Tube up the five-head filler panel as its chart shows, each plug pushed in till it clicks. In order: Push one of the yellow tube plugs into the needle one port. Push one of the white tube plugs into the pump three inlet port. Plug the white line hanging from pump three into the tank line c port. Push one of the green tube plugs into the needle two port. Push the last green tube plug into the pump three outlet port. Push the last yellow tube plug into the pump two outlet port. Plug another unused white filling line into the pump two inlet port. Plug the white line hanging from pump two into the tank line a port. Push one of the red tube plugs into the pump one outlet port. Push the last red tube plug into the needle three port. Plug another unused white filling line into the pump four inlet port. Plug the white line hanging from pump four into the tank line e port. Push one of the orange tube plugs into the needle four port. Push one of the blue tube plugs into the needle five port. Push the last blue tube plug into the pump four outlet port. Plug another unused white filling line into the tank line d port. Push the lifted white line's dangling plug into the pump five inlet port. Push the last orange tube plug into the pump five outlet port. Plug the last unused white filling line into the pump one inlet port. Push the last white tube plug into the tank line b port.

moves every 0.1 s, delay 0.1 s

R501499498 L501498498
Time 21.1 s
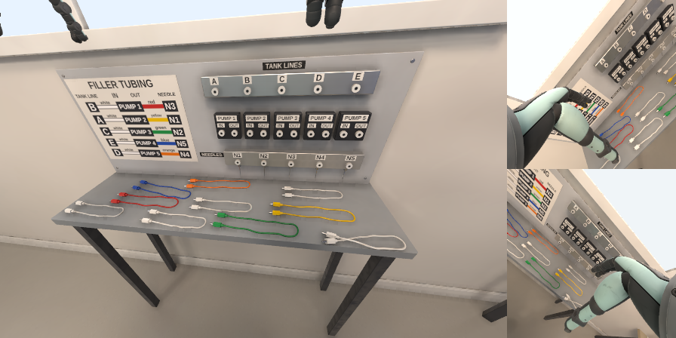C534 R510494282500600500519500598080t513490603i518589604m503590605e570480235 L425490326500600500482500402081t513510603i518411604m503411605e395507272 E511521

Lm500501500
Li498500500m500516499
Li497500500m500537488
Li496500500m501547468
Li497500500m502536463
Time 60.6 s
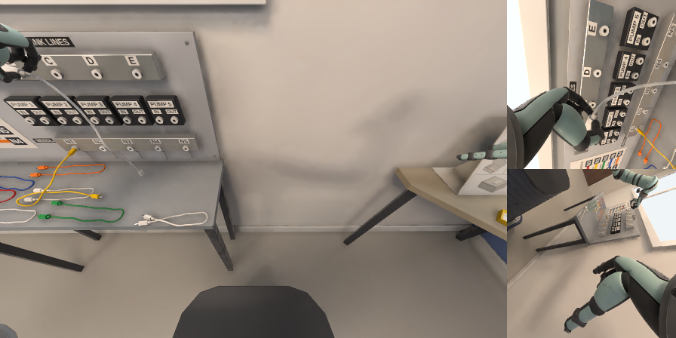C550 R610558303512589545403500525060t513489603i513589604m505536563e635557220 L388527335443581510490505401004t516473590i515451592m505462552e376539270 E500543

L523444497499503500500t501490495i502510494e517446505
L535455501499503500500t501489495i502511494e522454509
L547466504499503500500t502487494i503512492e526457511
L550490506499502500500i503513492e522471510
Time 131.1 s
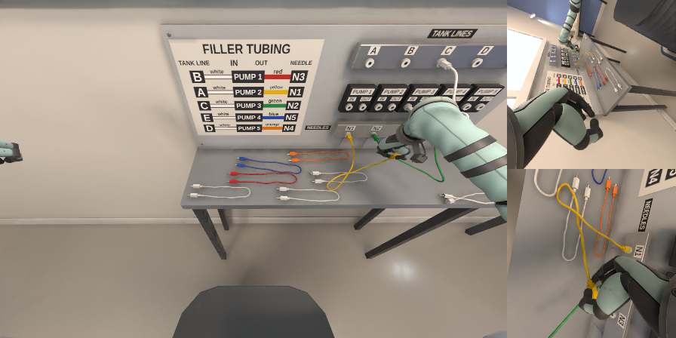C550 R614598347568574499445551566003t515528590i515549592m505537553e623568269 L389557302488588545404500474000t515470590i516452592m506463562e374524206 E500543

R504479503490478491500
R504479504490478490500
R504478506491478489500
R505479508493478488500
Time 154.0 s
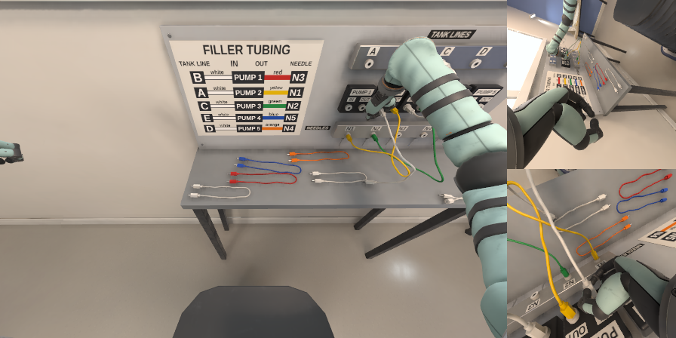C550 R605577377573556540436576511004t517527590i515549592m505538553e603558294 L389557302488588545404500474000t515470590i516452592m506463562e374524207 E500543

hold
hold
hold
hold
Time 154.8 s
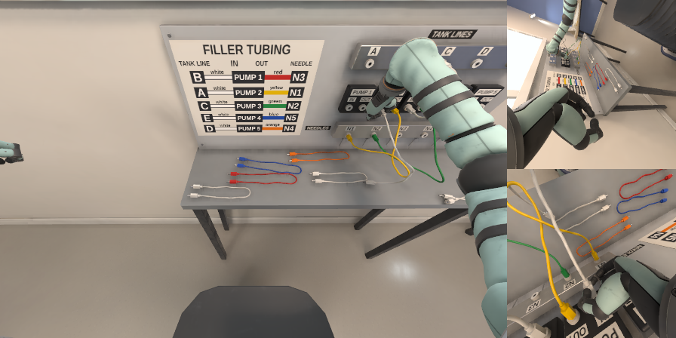C550 R605577375573555540436576511004t516527590i515549592m505538553e605558292 L389557302488588545404500474000t515470590i516452592m506463562e374524206 E500543

R500498491t498506497i501493496
R500498492
hold
hold
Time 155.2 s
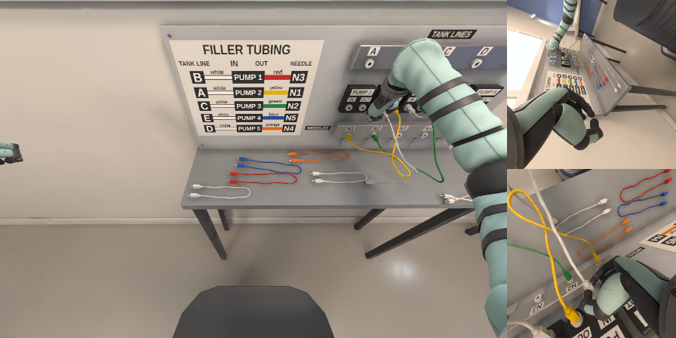C550 R605577373573555540436576511004t514527590i515549592m505538553e607559291 L389557302488588545404500474000t515470590i516452592m506463562e374524206 E500543

hold
hold
hold
R501498498
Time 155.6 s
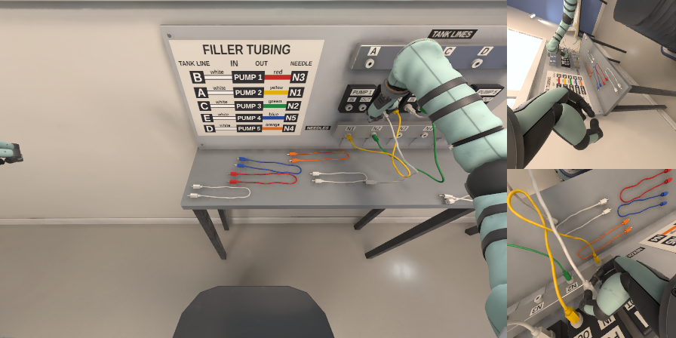C550 R605577373573556540436576511004t514527590i515549592m505538553e607559290 L389557301488588545404500474000t515470590i516452592m506463562e374524206 E500543

R501499499
R502501502
R502502505
R501501505
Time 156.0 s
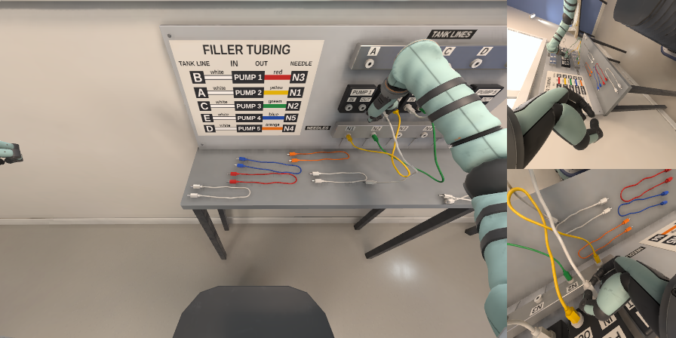C550 R605578374573556540436576511004t514527590i515549592m505538553e606559291 L389557302488588545404500474000t515470590i516452592m506463562e374524206 E500543

R501499504
R500497504499499500500
R499497504498498500500
R500497503498498500500
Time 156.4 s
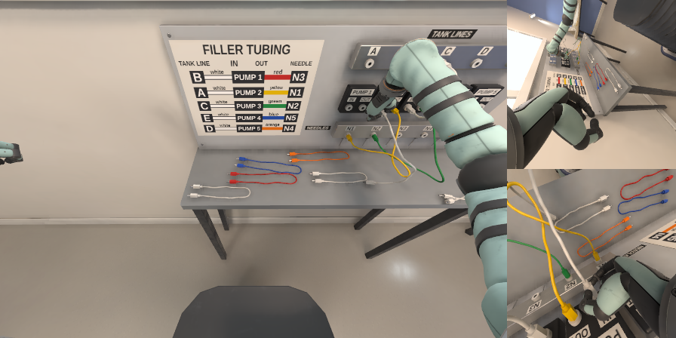C550 R605578376572556540436576508004t514527590i515549592m505538553e603558293 L389557301488588545404500474000t515470590i516452592m506463562e374524206 E500543

R500496503497497500500
R499497502t501507497i502492495
Rt501509497i502491495
Rt500510496i502490494
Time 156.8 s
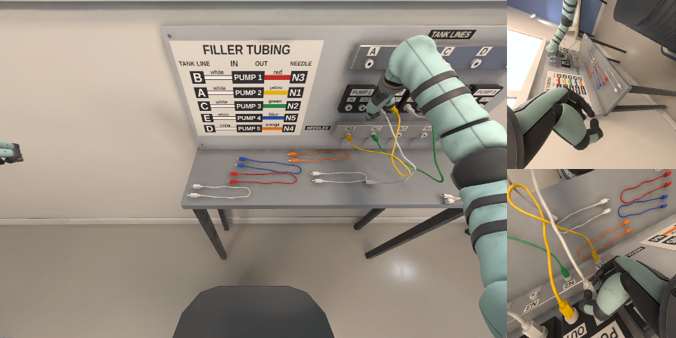C550 R605577378571558540436576505004t515527590i516549592m505538553e601557295 L389557302488588545404500474000t515470590i516452592m506463562e374524206 E500543

Rt500512495i502489493
R501498500t500513494i502487492
hold
hold
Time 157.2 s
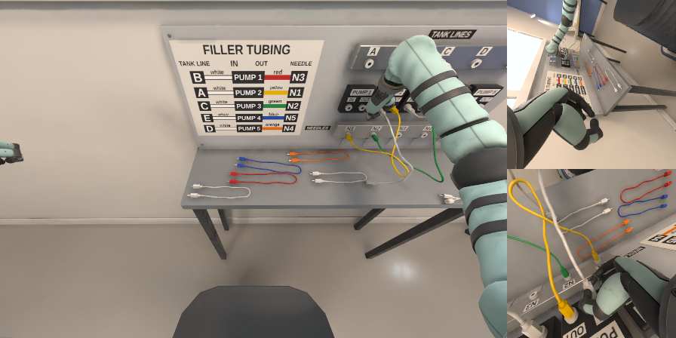C550 R605577378571558540436576505004t515527590i517549592m505538553e601557295 L389557302488588545404500474000t515470590i516452592m506463562e374524206 E500543

hold
hold
hold
hold
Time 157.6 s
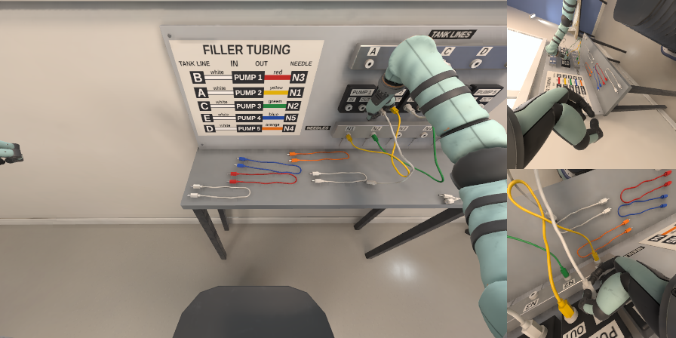C550 R605577378571557540436576505003t515527590i517548592m505538553e601557295 L389557302488588545404500474000t515470590i516452592m506463562e374524206 E500543

hold
hold
R501499502
R501499504501499500500t501518490i502484488
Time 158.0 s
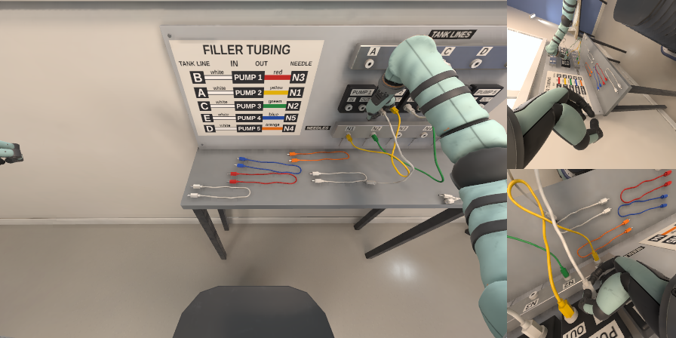C550 R605577378571558540436576505003t515527590i517548592m505538553e601557295 L389557302488588545404500474000t515470590i516452592m506463562e374524206 E500543

R500498504t501519489i502483487
R500498504i502482487
R501498504
R501498504
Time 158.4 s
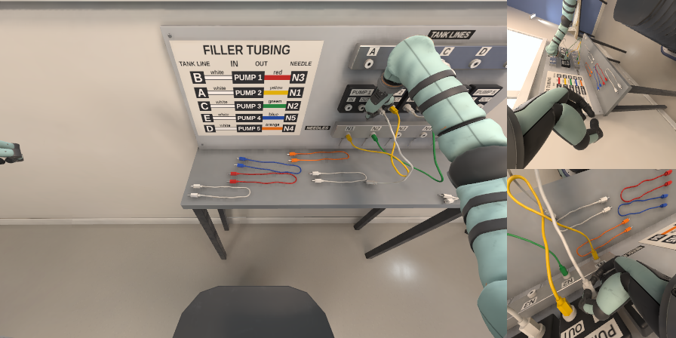C549 R605577380571557541436576505003t515527590i516549592m505538553e600557296 L389557302488588545404500474000t515470590i516452592m506463562e374524207 E500543

R501499504
R501500505
hold
R501499504
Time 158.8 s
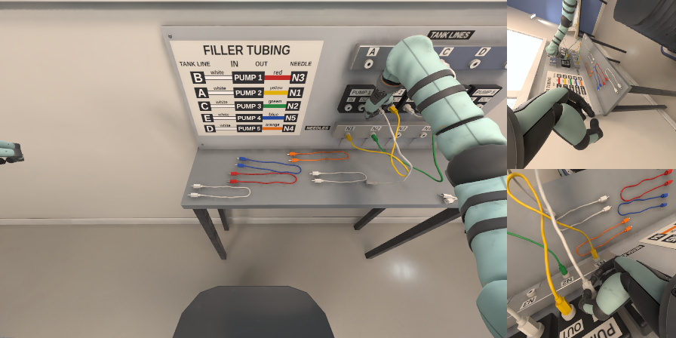C549 R605577380571557542436576505003t516527590i516549592m505538553e599556297 L389557302488588545404500474000t515470590i516452592m506463562e374524207 E500543

hold
R501498503
hold
hold
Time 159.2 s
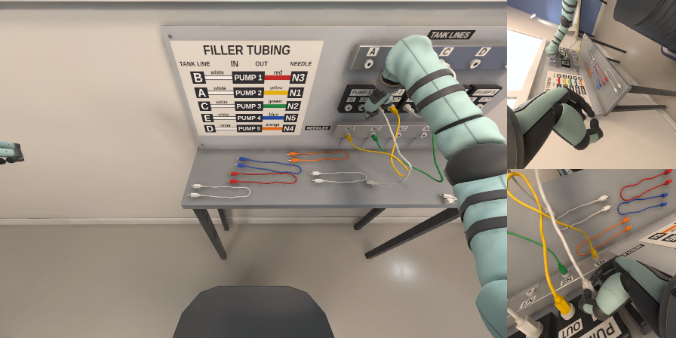C549 R605577381571557542436576504003t516527590i516549592m505538553e599556297 L389557302488588545404500474000t515470590i516452592m506463562e374524207 E500543

hold
R501499499t500516492i502484489
R501499496t500513494i502487492
R501499496t500511495i502488493
Rt500508496i501491495
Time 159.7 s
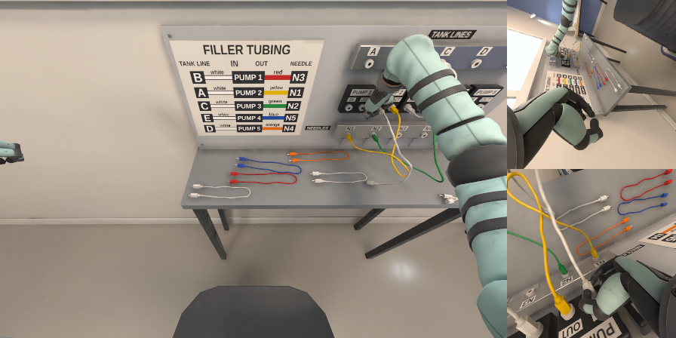C550 R605577379571557542436576505004t515527591i515549592m505538553e600557295 L389557302488588545404500474000t515470590i516452592m506463562e374524206 E500543

Rt500503499i501497499
R501498498t501500500i501500500
R501498499t501499500i501501500
Rt501498500i501502500
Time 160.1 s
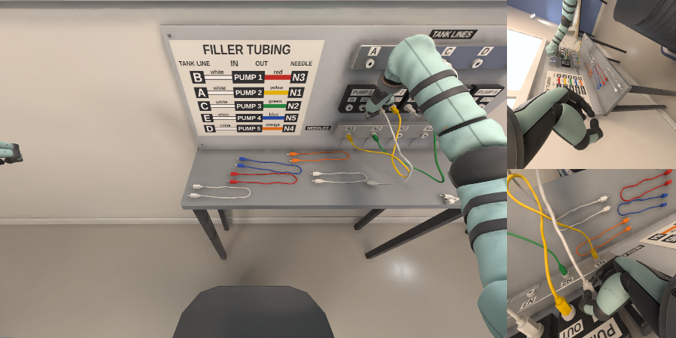C550 R605577379571557541436576505005t515526591i516550593m505538553e600556295 L389557301488588545404500474000t515470590i516452592m506463562e374524206 E500543

Rt500497499i500503499
Rt499494501i499507499m500500501
Rt499496500m500499505
Rt500499500i499504500m500498506
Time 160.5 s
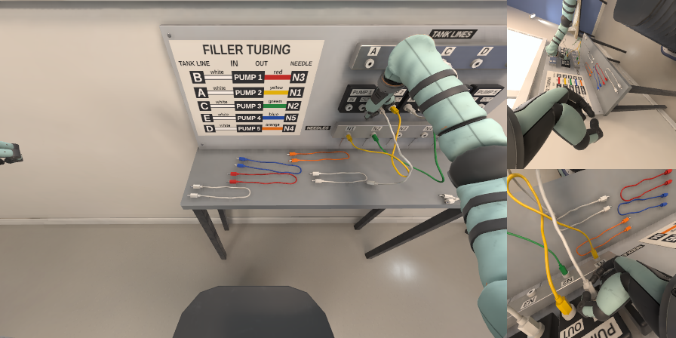C550 R605577379571557541436576505013t515521591i515556592m505537554e600556295 L389557301488588545404500474000t515470590i516452592m506463562e374524206 E500543

Rt500501499i499501500m500499506
Rm500500505 Le496510503
Le492520505
Le492522505
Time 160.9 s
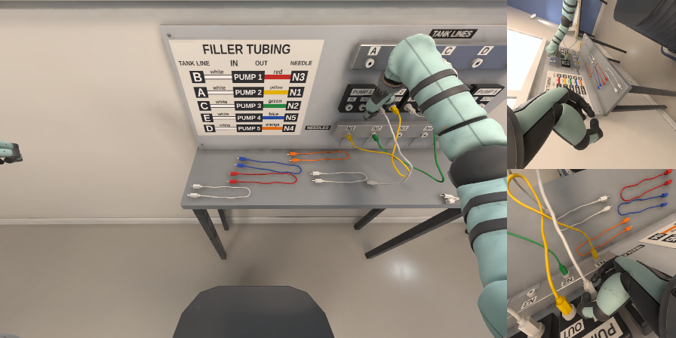C550 R605577379571557541436576505012t515522590i514557592m505536561e600556295 L389557301488588545404500474000t515470590i516452592m506463562e373528206 E500543

Rm500500501 Le493521506
Le493523508
Le494522508
Le495521509
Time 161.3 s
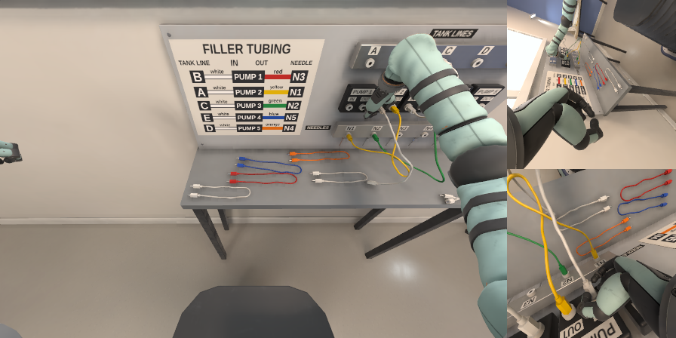C550 R605577379571557541436576505012t515522590i514557592m505536562e600556295 L389557301488588545404500474000t515470590i516452592m506463562e370538209 E500543

Le496522509
Le497522510
Le497524513
Re498500501 Le498526515
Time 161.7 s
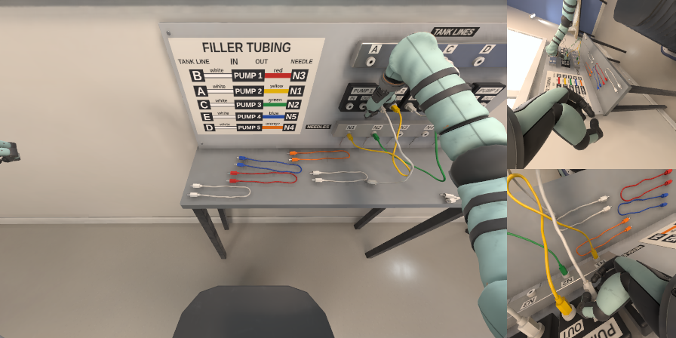C550 R605576379571557541436576505012t515522590i514557592m505536562e600556295 L389556301488588545404500473000t515470590i516452592m506463562e369548213 E500543

Le500526517
Le501525517
Le501518514
hold
